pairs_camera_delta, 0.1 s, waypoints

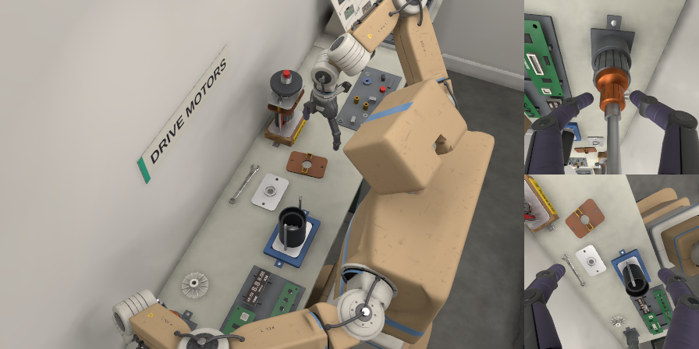R 162 -121 1365, 3 56 83, 56 67 -48, 114, tips 0 -65 146, 0 66 147. L -240 369 1276, 15 23 96, -95 -25 21, 44, tips 0 31 146, 0 -30 146. Base. Camera 1388, -4 -56 -83

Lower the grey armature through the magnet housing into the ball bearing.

R: position x=+0 y=+0 z=+0 grip=+1 thumb thumb_x=+0 thumb_y=-1 thumb_z=+0 index index_x=+0 index_y=+0 index_z=+0 | L: position x=+0 y=-1 z=-1 rotation rx=-0.2 ry=+0.1 rz=+0.5 grip=-5 thumb thumb_x=+0 thumb_y=-5 thumb_z=+0 index index_x=+0 index_y=+5 index_z=+0 | base forward=+0 left=+1 turn_left=+0.0
